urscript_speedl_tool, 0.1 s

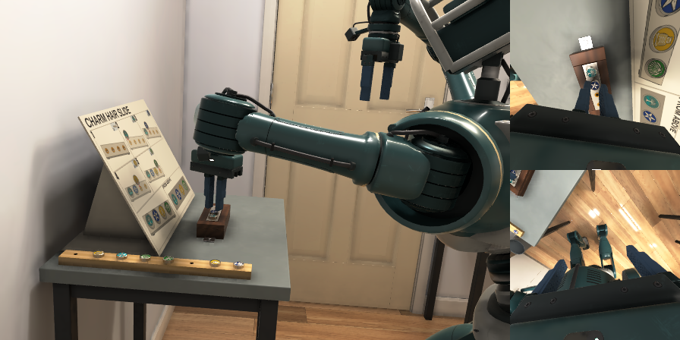R 277 51 1031, 0 100 0, 58 0 81, 110. L -73 317 982, -1 100 0, -88 -1 47, 17. Base. Camera 1178, 1 23 97, 100 -7 0

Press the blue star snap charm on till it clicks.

speedl(in_tool([0.000, 0.000, 0.000, 0.00, 0.00, 0.00]), a=5) # right
rq_move(0) # right
speedl(in_tool([0.000, 0.000, 0.000, 0.00, 0.00, 0.00]), a=5) # left
rq_move(224) # left
set_base([0.000, 0.000, 0.00])
